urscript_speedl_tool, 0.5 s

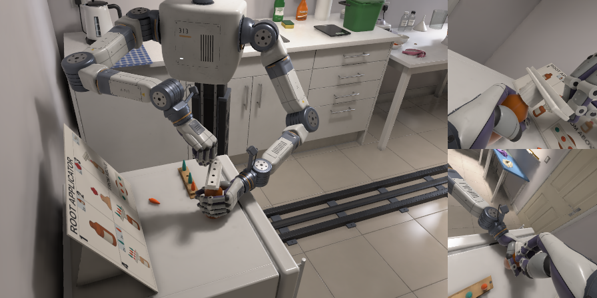R -39 630 833, 0 100 0, 88 0 -48, 0, tips 16 56 118, 24 53 123, 5 43 118, -10 41 62, -22 40 57. L -48 716 779, -99 8 -9, -9 3 100, 2, tips 16 -31 122, 22 -56 123, 5 -41 117, -12 -50 121, -28 -64 108. Base. Camera 1638, 2 57 82, 100 -3 0

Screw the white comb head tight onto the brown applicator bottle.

speedl(in_tool([-0.013, 0.024, -0.033, 0.00, 0.00, -0.32]), a=5) # right
rq_move(117) # right
set_thumb([-0.001, -0.020, -0.001]) # right
set_index([-0.001, 0.027, -0.003]) # right
set_middle([0.001, 0.028, 0.001]) # right
set_ring([0.000, -0.002, 0.004]) # right
set_little([0.000, 0.000, 0.003]) # right
speedl(in_tool([0.000, 0.000, 0.000, 0.00, 0.00, 0.00]), a=5) # left
rq_move(255) # left
set_thumb([0.000, 0.000, 0.000]) # left
set_index([0.000, 0.000, 0.000]) # left
set_middle([0.000, 0.002, -0.002]) # left
set_ring([-0.001, 0.001, -0.002]) # left
set_little([0.000, 0.000, 0.000]) # left
set_base([0.000, 0.000, 0.000])
